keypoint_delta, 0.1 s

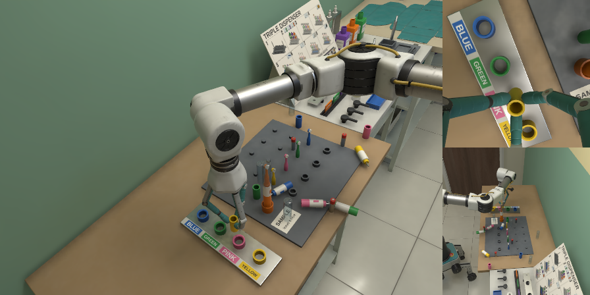R -47 672 467, 0 100 0, 100 0 -7, 16, tips 0 -14 198, 12 7 199, -13 8 199. Base. Camera 1610, -8 67 74, 99 11 0

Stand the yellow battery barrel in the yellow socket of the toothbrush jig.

R539502450516500498486500500t500514495i481489492m518489492 B500500500
